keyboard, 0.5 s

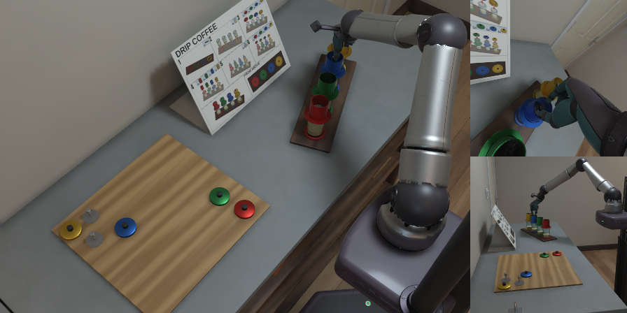R 324 1146 1275, 0 100 0, 9 0 100, 8, tips 16 31 124, 15 63 126, 7 44 69, -10 41 62, -22 39 55. Base. Camera 2180, 0 80 60, 100 0 0

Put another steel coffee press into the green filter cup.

> a61 r26 s44 q4 x1 thumb -1 0 0 middle 0 -1 3 ring 0 0 2 little 1 0 4
